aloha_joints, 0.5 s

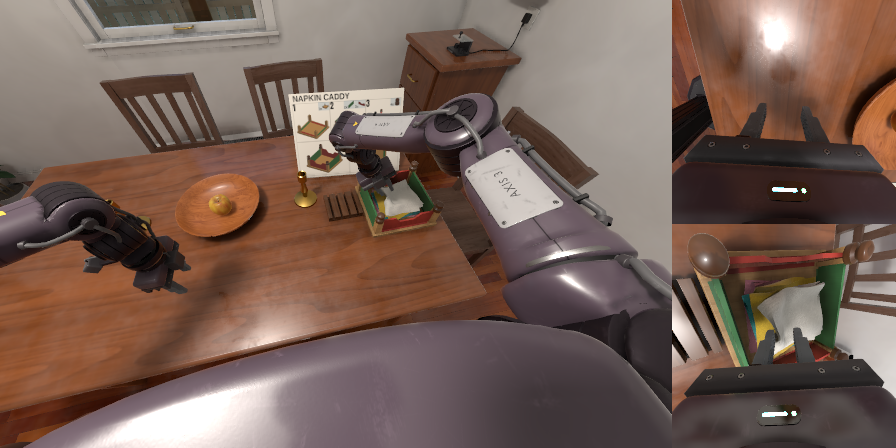R joints 91 10 -130 49 -80 3 -49, 604 -290 94, 0 -51 -86, 0 -86 51, 26. L joints 105 69 -121 115 -72 -3 44, 403 324 117, 1 1 -100, 100 0 1, 50. Torso joints 718. Base. Head -12 56. Camera 126 -13 667, 54 -12 -83, -21 -98 0
[1.837, 1.208, -2.120, 2.002, -1.257, -0.051, 0.762, 0.45, 1.595, 0.173, -2.267, 0.857, -1.401, 0.052, -0.862, 0.24, 0.718, 0.000, 0.000, 0.000, -0.208, 0.976]

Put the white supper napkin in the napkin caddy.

[1.836, 1.207, -2.120, 2.003, -1.257, -0.052, 0.763, 0.45, 1.703, 0.262, -2.212, 0.993, -1.406, 0.109, -0.859, 0.24, 0.718, 0.000, 0.000, 0.000, -0.209, 0.976]
